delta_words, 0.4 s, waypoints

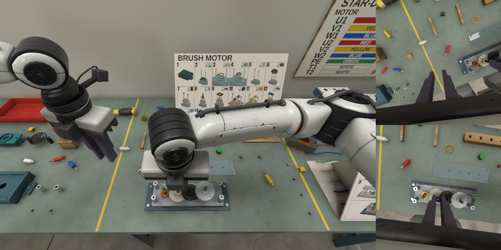R -22 439 173, 1 99 11, 100 -1 -1, 13. L -219 378 231, 0 100 0, 97 0 -25, 22. Base. Head 0 48. Camera 529, 0 74 67, 100 0 0

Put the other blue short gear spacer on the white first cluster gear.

R left 8 down 8 near 2 ccw 1 tipleft 1 close 12 L right 1
